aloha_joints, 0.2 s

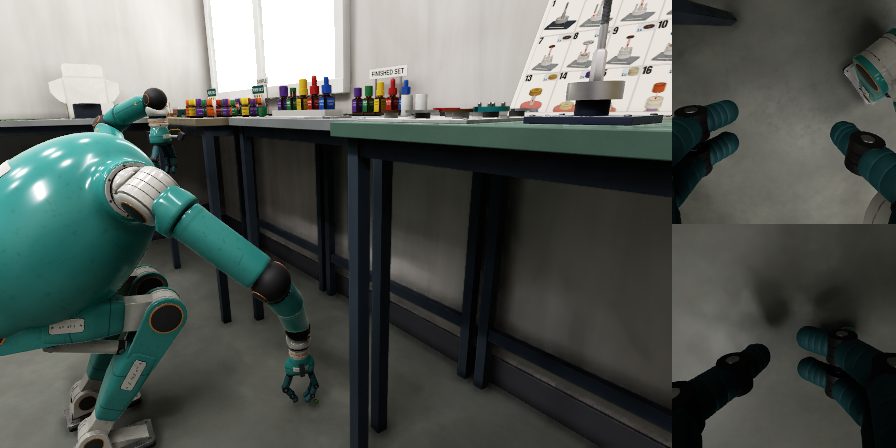R joints 82 50 -85 66 62 -42 70, 505 -259 38, 0 0 -100, 95 -32 0, 17, tips 0 -18 146, 12 16 147, -12 16 147. L joints 110 120 -11 142 -37 104 -61, 317 279 692, 0 1 -100, -64 -77 -1, 60, tips 0 40 146, 12 -37 147, -12 -38 147. Torso joints 31. Base. Camera -2 -1170 883, 56 78 -28, 81 -58 -2
[1.919, 2.094, -0.194, 2.482, -0.640, 1.812, -1.065, 0.48, 0.000, 0.040, 0.146, 0.012, -0.037, 0.147, -0.012, -0.038, 0.147, 1.439, 0.865, -1.489, 1.156, 1.091, -0.729, 1.224, 0.14, 0.000, -0.018, 0.146, 0.012, 0.016, 0.147, -0.012, 0.016, 0.147, 0.031, 0.000, 0.000, 0.000]

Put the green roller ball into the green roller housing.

[1.918, 2.094, -0.194, 2.482, -0.640, 1.812, -1.065, 0.48, 0.000, 0.039, 0.146, 0.012, -0.038, 0.147, -0.012, -0.038, 0.147, 1.464, 0.843, -1.463, 1.057, 1.187, -0.737, 1.094, 0.14, 0.000, -0.018, 0.146, 0.012, 0.017, 0.147, -0.012, 0.016, 0.147, 0.031, 0.000, 0.000, 0.000]
